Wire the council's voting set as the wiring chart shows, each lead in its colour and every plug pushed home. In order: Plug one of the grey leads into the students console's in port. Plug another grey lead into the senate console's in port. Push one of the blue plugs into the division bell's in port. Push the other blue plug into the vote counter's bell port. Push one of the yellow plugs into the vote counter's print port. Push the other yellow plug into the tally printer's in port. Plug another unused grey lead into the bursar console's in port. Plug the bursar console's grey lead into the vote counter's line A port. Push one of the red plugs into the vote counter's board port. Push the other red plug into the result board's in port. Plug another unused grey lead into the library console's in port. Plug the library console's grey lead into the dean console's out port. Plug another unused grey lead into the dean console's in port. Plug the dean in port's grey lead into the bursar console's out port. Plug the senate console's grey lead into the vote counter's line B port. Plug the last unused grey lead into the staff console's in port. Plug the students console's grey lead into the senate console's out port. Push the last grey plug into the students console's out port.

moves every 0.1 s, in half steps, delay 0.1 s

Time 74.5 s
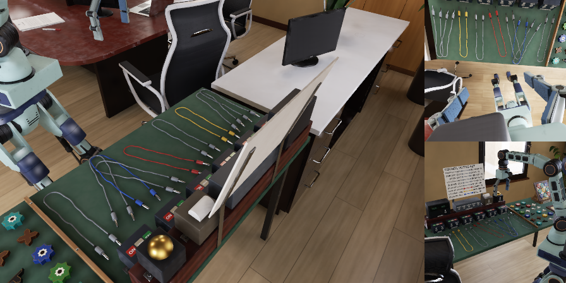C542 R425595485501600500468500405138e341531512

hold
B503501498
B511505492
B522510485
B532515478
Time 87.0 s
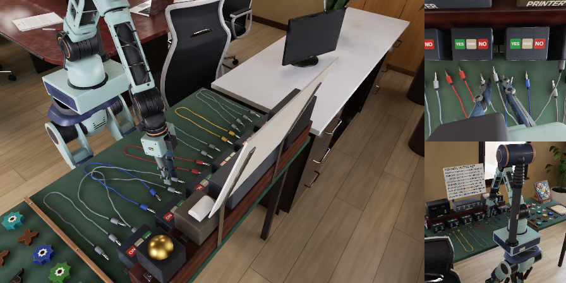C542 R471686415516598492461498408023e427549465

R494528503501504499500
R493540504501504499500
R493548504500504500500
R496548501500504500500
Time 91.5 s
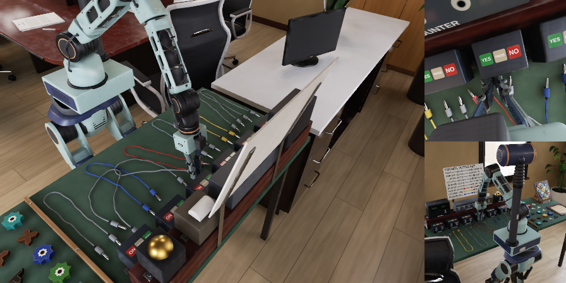C542 R492694427512599489438499422012e447559477

hold
hold
R500496500
R499498501499500499510
hold
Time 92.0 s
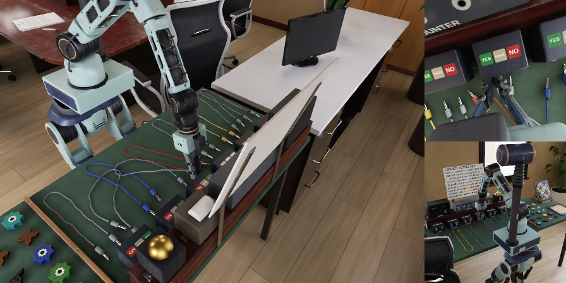C542 R492694427513598488438499422012e446558477

R497498503
hold
R500496500
R499480501
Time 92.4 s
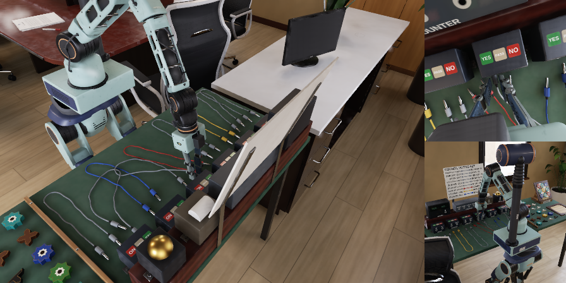C542 R492694427514598488438499422022e446557477

R492464500
R473466485500502500500
R453476468500504500500
R436482451500506500500
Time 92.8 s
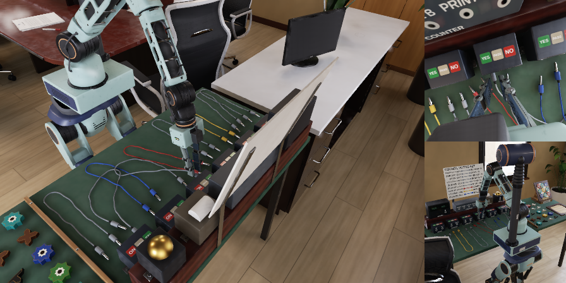C542 R489688426514598487437499422022e442553479

R427484443500506500500
R424488440501508501500
R424492440501508501500
R423496439500508500500
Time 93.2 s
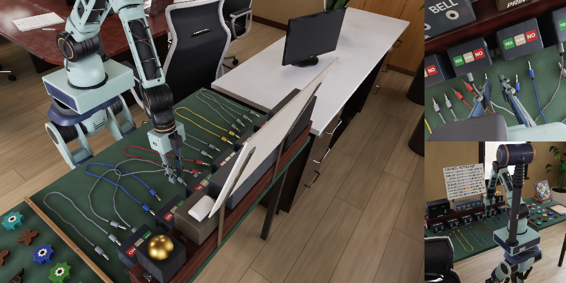C542 R474684414514598487433499426022e433550472

R427500440500506500500
R438504446500504500500
R453506457
R464506468499502501500
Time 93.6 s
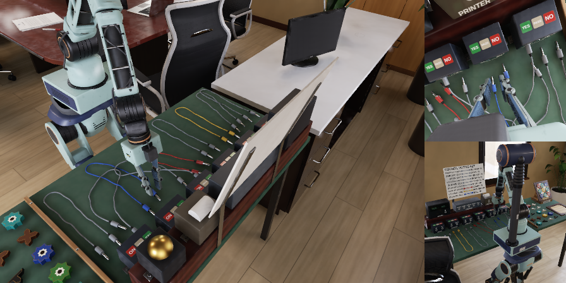C542 R458684401513598487430500429022e426550463

R477504478
R489502489
hold
hold
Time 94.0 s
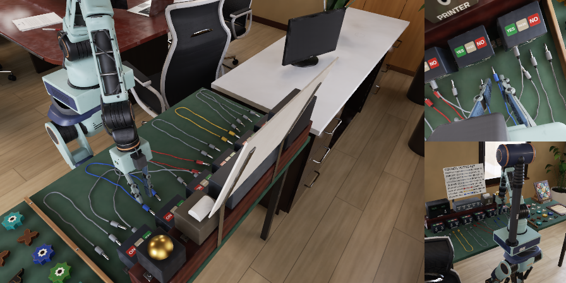C542 R452685396513598486429499429022e423551459

hold
R497514503500496500500
R496530504500492500500
R494544503500490500500
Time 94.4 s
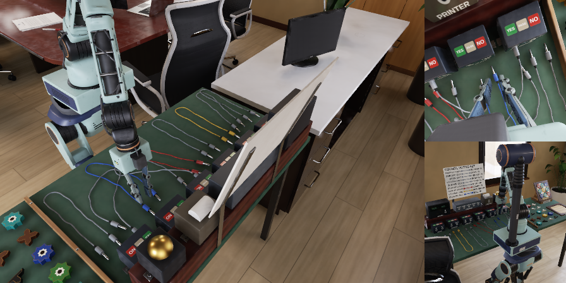C542 R452686396513598486430499428022e423551459

R497550503501488499500
R499548501
R499542501500498500500
R500526503
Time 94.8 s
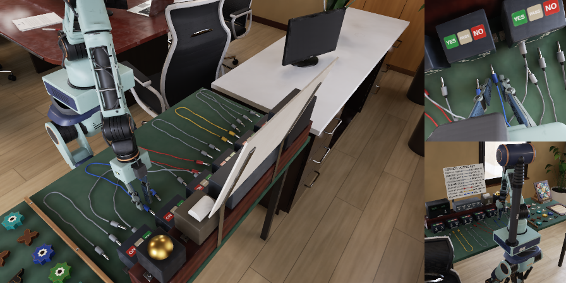C542 R451698397514598488435500424022e423558451

R500512500
R500504500
hold
R500502500500500500490
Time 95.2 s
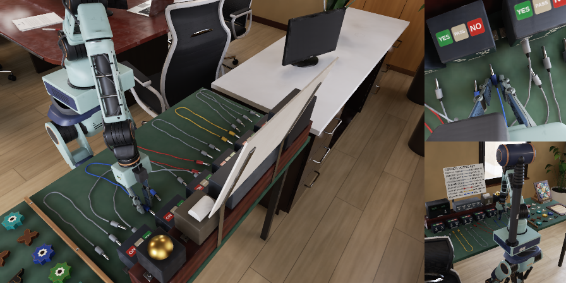C542 R451700397514598488436499424022e423559450

R500502500500500500490
R500502500500500500490
R500500500500500500485
hold
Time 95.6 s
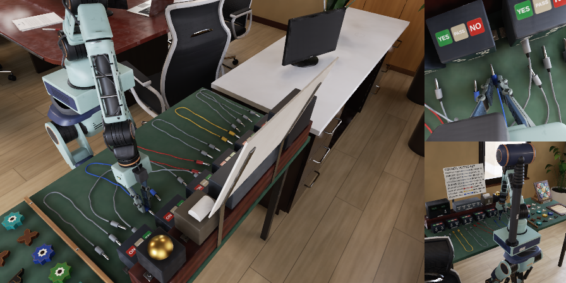C542 R451700397513598488436499424013e423559450

hold
hold
hold
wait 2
R497478492
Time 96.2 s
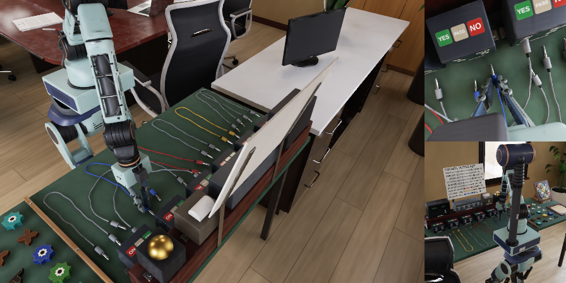C542 R451700397514598488436499424012e423559450

R494456480e497480520
R490436468
R488426455500498500500
R487424442
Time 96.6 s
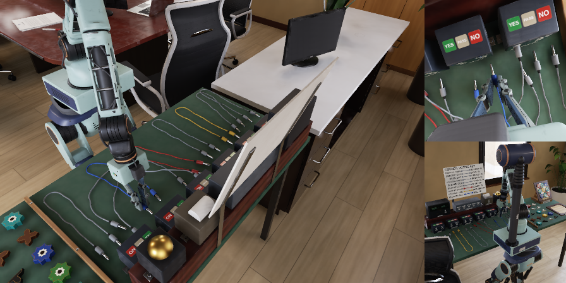C542 R449690392514598488436499423012e421554454

R485432435500498500500
R488440427
R491448424500498500500
R495458417
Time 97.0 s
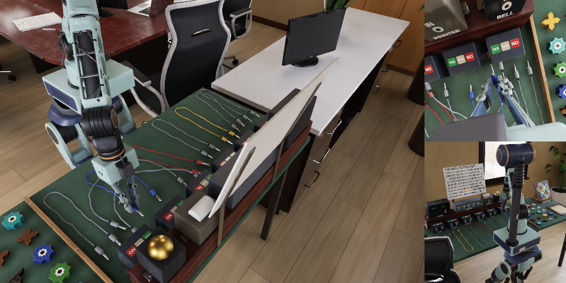C542 R446675377514598488437500422012e418554452

R503470419
R516484432
R526494447
R526500464
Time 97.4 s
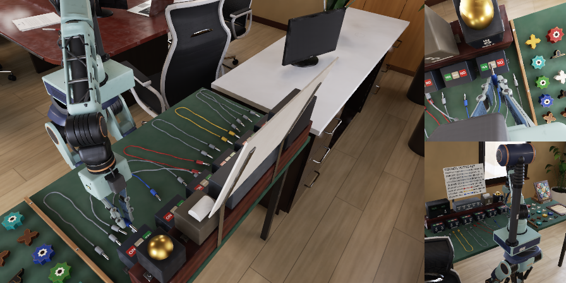C542 R447669362514598489437500422012e418560445

R521500479
R514498489
R510500493
hold
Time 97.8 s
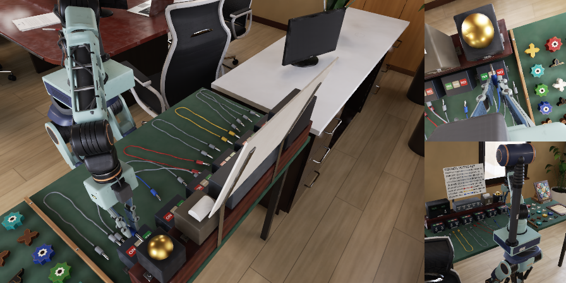C542 R452669357514598488437499422012e420566442

hold
hold
hold
hold
R507498496500498500500
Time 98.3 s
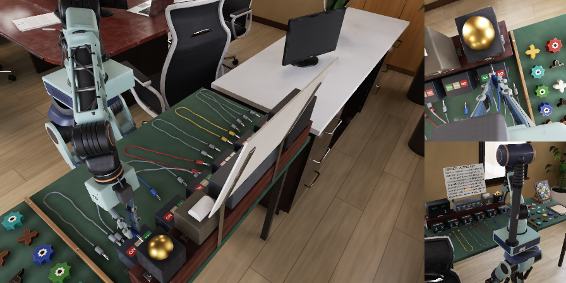C542 R452669356514598488437499422012e420566442

R514498491
R517500488
R518502487
R524500481
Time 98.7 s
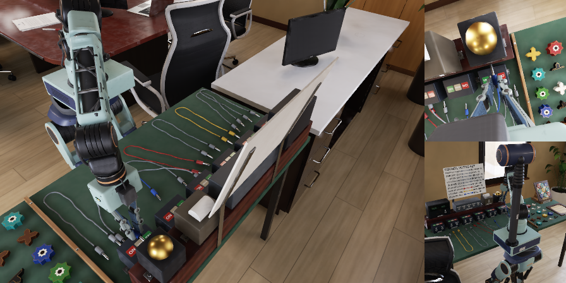C542 R455669354514598488438499422012e421568441

R531500477
R534500474
R535500473
R532500476
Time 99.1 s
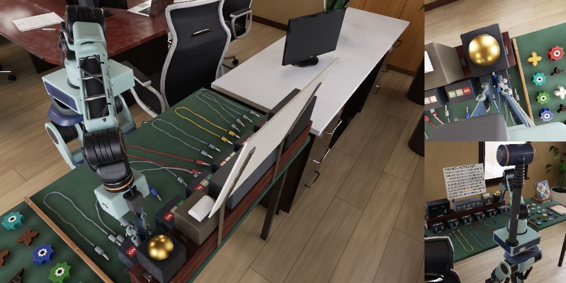C542 R459668351513599490438500421012e424575437

R520500486
R513500490
R506500497
R504500499
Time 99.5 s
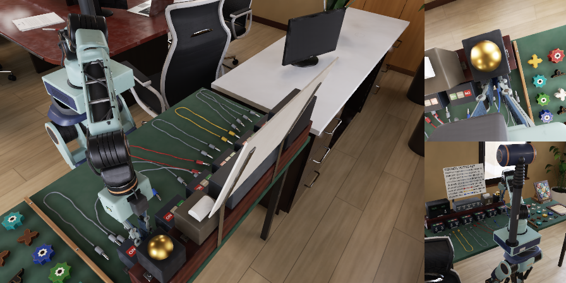C542 R461669350512599490438500421012e424578436

hold
hold
R501498499
R499498501499500499510
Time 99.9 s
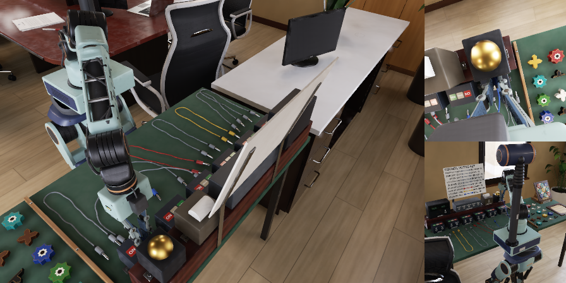C542 R461669350513598489438499422012e424576437

hold
hold
hold
R499498501
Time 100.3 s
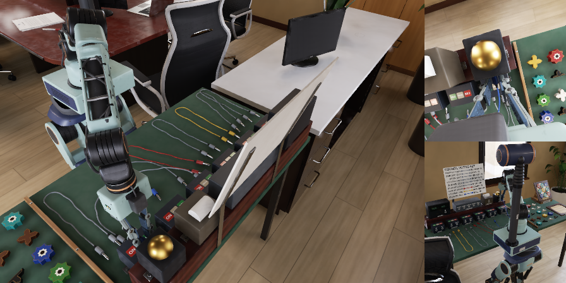C542 R461668350514598488438499422022e424575438

R497482503
R496466507
R496468527500502500500
R499480552500506500500
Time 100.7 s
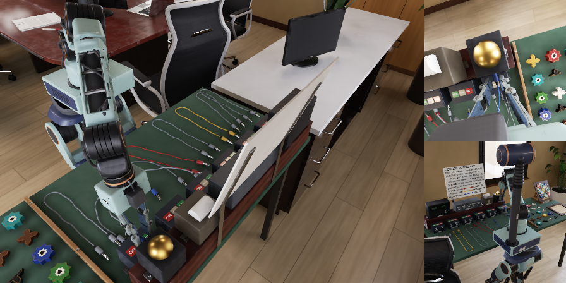C542 R460664351514598488438499422022e423573439

R501500579500512500500
R500514598500518500500
R497524603501522501500e518444570
R496532605501526501500
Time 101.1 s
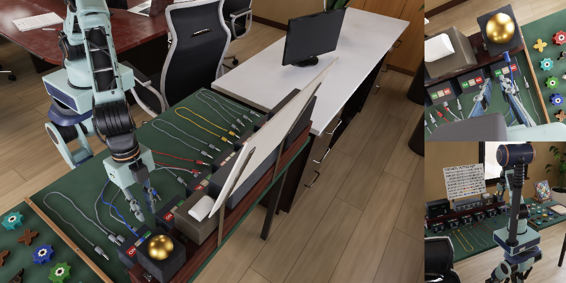C542 R460665369513598486430499429022e424559451

R494538603501526501500
R493542602501526501500
R491548598501524501500
R491550592501520501500
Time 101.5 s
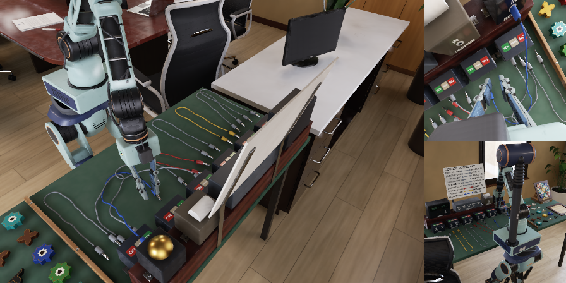C542 R459675394510598483416500446022e428549467

R488548581501514501500
R490540565501506501500
R492532548
R495522531
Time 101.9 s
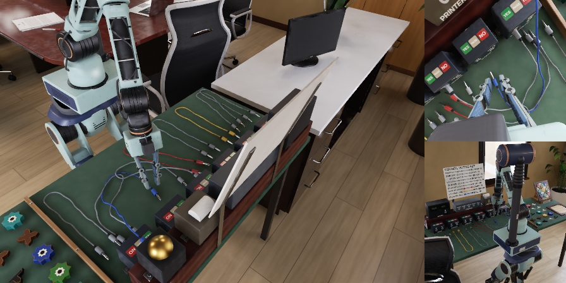C542 R457683408509598483413499452022e429547471

R497512517
R500504506
hold
hold
R497514506500494500500
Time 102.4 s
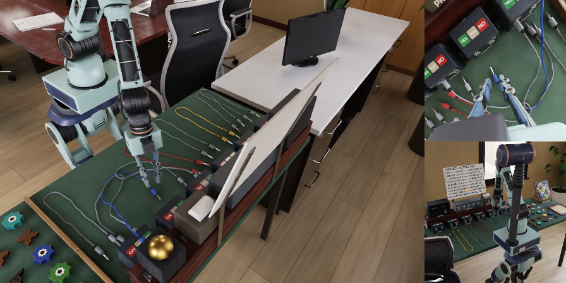C542 R456686411509598483413499452022e430547472

R497530511500486500500
R496542510503482500500
R496546507503482500500
R499546501
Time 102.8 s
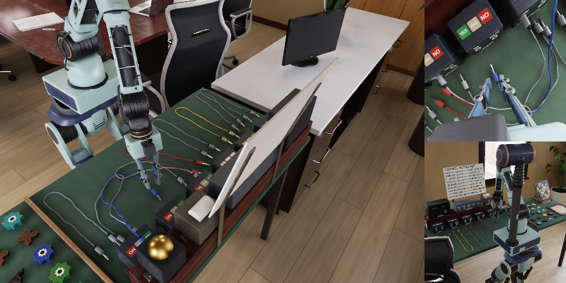C542 R456691413510598485417500444022e429549467

R500540503499496499500
R501528501
R500512500500500500500
hold
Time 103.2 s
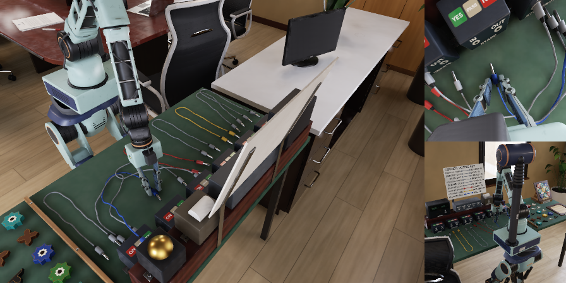C542 R456700414511598485420500440022e430554461

R500502500
R500502500500500500478
hold
hold
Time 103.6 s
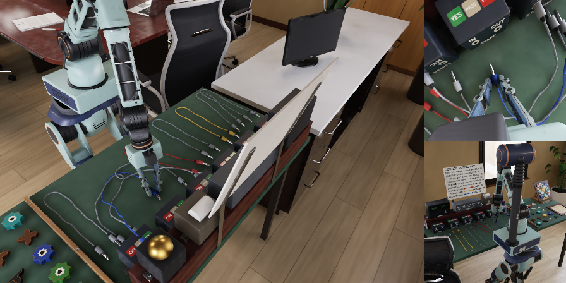C542 R456700414510598485420500440021e430554461

hold
hold
hold
hold
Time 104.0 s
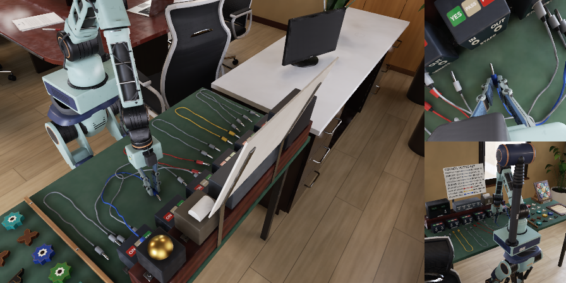C542 R456700414510598486420500440012e430555461

hold
R508476500500498500500
R523450500500494500500
R544430504500488500500
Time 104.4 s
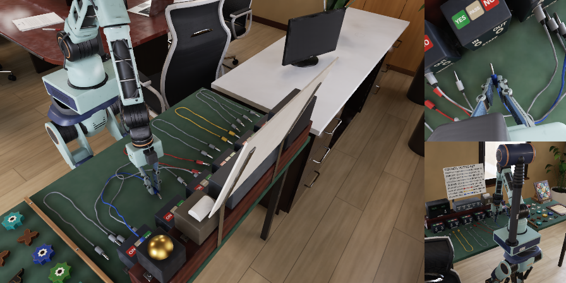C542 R457697414511598486421500439012e430553462

R565424505500482500500
R578422503501480501500
R578430500501480501500
R585436496500480500500
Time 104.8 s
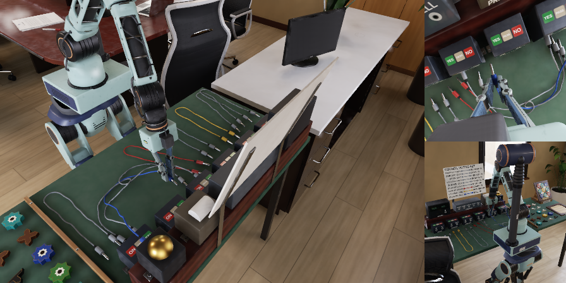C542 R474678414512598488431500427012e431547474

R583446492500484500500
R576462485500490500500
R562478479
R541492478
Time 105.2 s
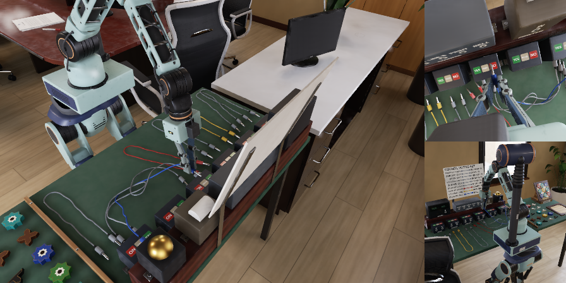C542 R489670412512599489437499422012e434549475

R527498481
R514500489
R508500494
R506500497
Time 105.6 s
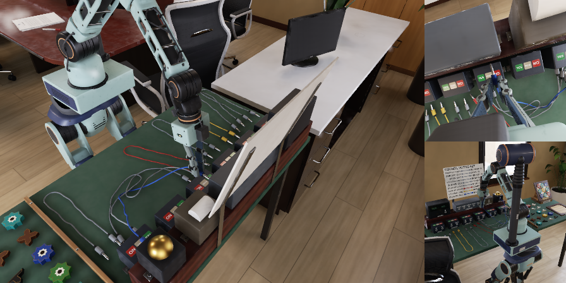C542 R494669409513599489437500422012e438552473

hold
hold
hold
hold
R504498496
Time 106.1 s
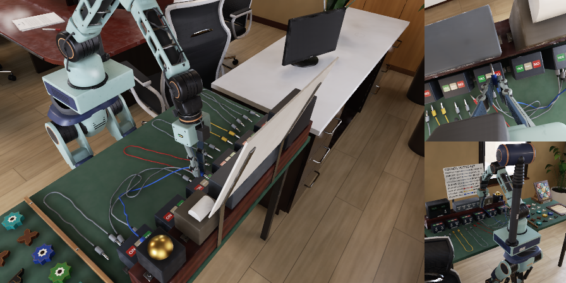C542 R495669408513598489437500422012e438553473

R508498491499498499500
R513500487
R517500486
R524500481
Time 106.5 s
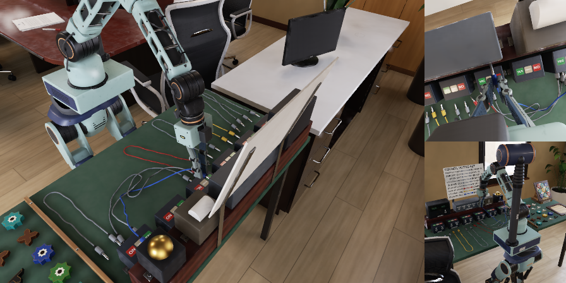C542 R497669406514598488438499422012e439554472

R531500477
R534498474
R535500473
R532500476
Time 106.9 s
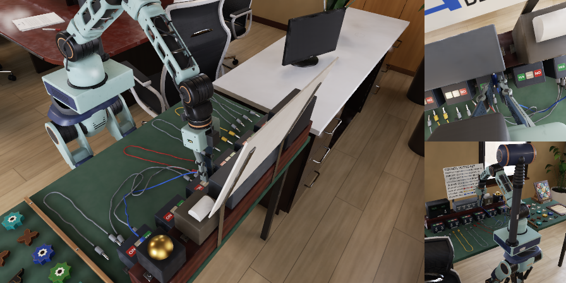C542 R502669403512599490438499422012e442559469

hold
R511500491
R506500497
R504500499
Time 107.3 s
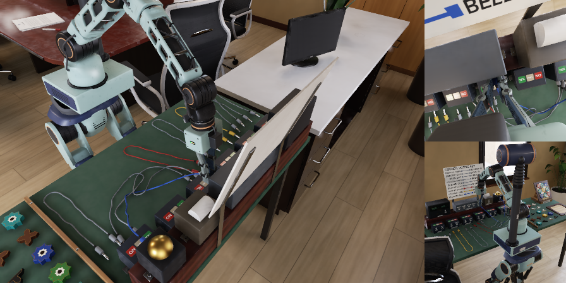C542 R502669402512599490438500422012e443561468

hold
hold
R500498500
R497498503500500497510
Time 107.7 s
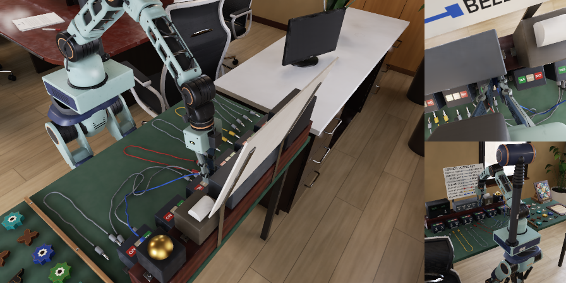C542 R502669402513599489438499422012e443560468

R497498503499500499509
hold
hold
R499498501
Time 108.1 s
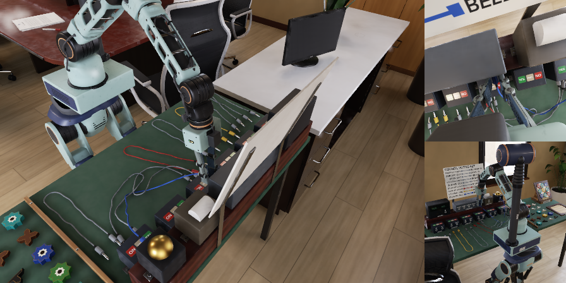C542 R502668402514598488438499422022e442559469

R497482503
R497466506
R503464520e496482521
R515476537e502484530
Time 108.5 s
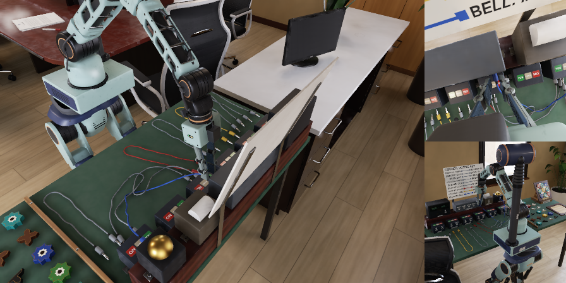C542 R502663404514598488438499422022e440556471

R528496563500502500500e509488537
R535514582e515492545
R538526590500502500500
R535530593500504500500
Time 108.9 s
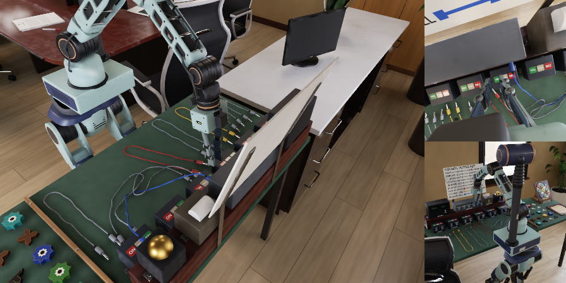C542 R508664418514598488437500422022e442554478

R532530593
R529530590500502500500
R528530592501504501500
R527530596501504501500
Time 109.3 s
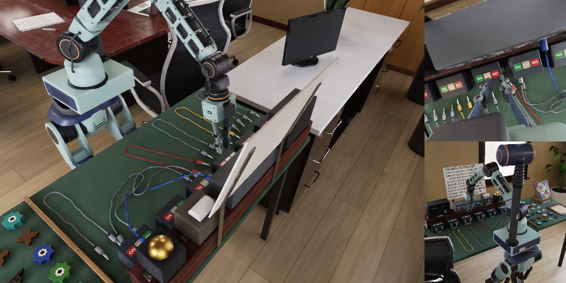C542 R515671438514598488435499424022e446553489

R525528594500504500500
R524528596
R524528596501502499500
R522528594501504499500
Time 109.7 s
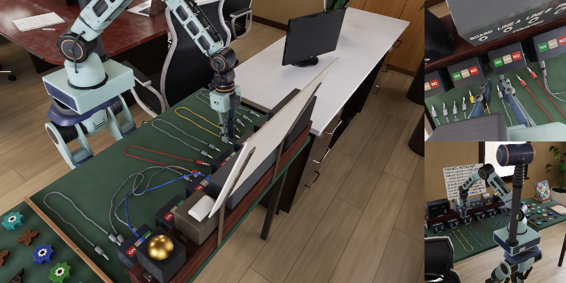C542 R522678463513598488433500426022e451556502

R520526595
R518524593500502500500
R515520582
R514518572
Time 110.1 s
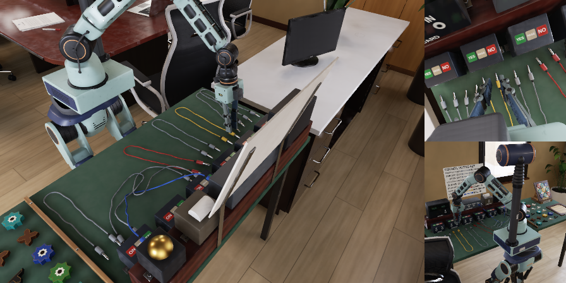C542 R526683481513598487431500427022e453558511

R511514555
R508508541
R505504521
hold
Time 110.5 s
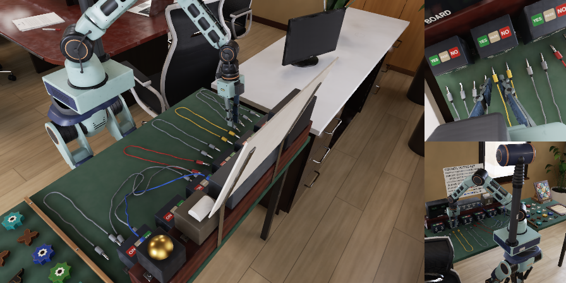C542 R528685492513598487432500427022e454560518

hold
hold
R496514504500498500500
R492528506500496500500
